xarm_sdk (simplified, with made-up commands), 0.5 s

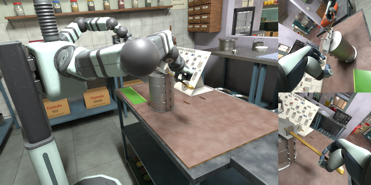R 486 -317 997, 15 38 -91, 96 -29 4, 0, tips 14 28 91, 15 46 93, 5 37 56, -8 35 50. L 506 8 1049, 3 -5 -100, -51 86 -6, 11, tips 14 -23 90, 15 -56 92, 5 -37 63, -8 -34 56. Base. Camera -109 -831 1268, 53 76 -37, 80 -60 -9
right.set_servo_cartesian([486.0, -317.4, 996.7, 177.4, -23.8, 74.3])
right.set_gripper_position(4)
right.move_thumb(14.4, 28.5, 91.0)
right.move_index(15.4, 45.6, 92.9)
right.move_middle(5.4, 37.3, 56.2)
right.move_ring(-8.3, 34.5, 50.0)
left.set_servo_cartesian([505.7, 8.2, 1048.8, -176.6, 0.3, -149.5])
left.set_gripper_position(113)
left.move_thumb(14.3, -23.1, 90.3)
left.move_index(14.6, -56.1, 91.6)
left.move_middle(5.4, -36.7, 62.5)
left.move_ring(-8.3, -33.8, 55.8)
base.move(0.0, 0.0, 0.0)

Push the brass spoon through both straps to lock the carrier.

right.set_servo_cartesian([498.3, -262.4, 1008.5, 177.5, -21.6, 73.3])
right.set_gripper_position(0)
right.move_thumb(14.8, 31.8, 89.6)
right.move_index(16.6, 41.5, 90.2)
right.move_middle(5.4, 37.4, 56.4)
right.move_ring(-8.3, 34.5, 50.1)
left.set_servo_cartesian([506.0, 9.3, 1048.7, -176.6, 0.2, -149.5])
left.set_gripper_position(114)
left.move_thumb(14.2, -23.0, 90.3)
left.move_index(14.6, -56.2, 91.7)
left.move_middle(5.4, -36.7, 62.9)
left.move_ring(-8.3, -33.8, 56.1)
base.move(0.0, 0.1, 0.0)
